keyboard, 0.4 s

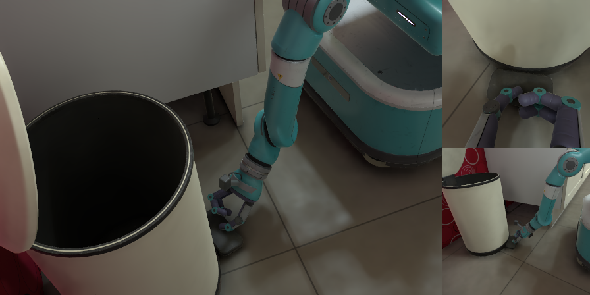R -88 934 548, -51 67 -53, -72 0 69, 0, tips 0 2 120, 10 9 91, -10 9 91. Camera 962, -8 78 63, 100 10 0

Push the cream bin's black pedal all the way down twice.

> a3 r42 z9 thumb 0 -4 1
